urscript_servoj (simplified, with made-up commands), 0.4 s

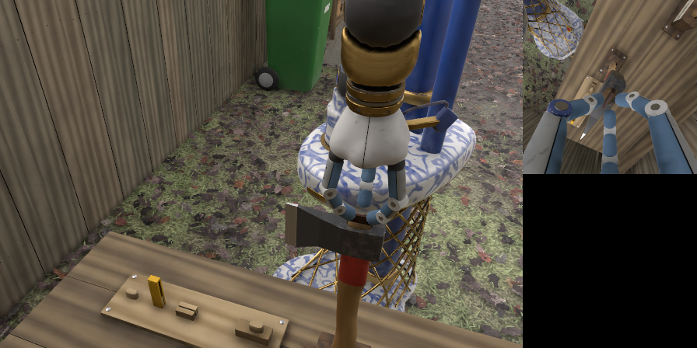R joints -46 35 -18 57 12 93 2, 478 326 1092, -7 0 -100, 87 49 -6, 18, tips 0 -18 147, 15 9 147, -14 8 147. Torso joints 493. Base. Camera 854 565 1441, -54 -62 -57, -75 66 -1
servoj([-0.8049, 0.6097, -0.3119, 0.9925, 0.2154, 1.6200, 0.0323])
rq_move(222)
set_thumb([0.000, -0.018, 0.147])
set_index([0.015, 0.009, 0.147])
set_middle([-0.014, 0.008, 0.147])
set_torso([0.493])
set_base([0.000, 0.000, 0.0000])

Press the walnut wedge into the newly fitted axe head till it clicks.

servoj([-0.8475, 0.5333, -0.3269, 1.1205, 0.1836, 1.5177, 0.0561])
rq_move(240)
set_thumb([0.000, -0.012, 0.147])
set_index([0.010, 0.006, 0.147])
set_middle([-0.010, 0.006, 0.147])
set_base([0.000, 0.000, 0.0001])
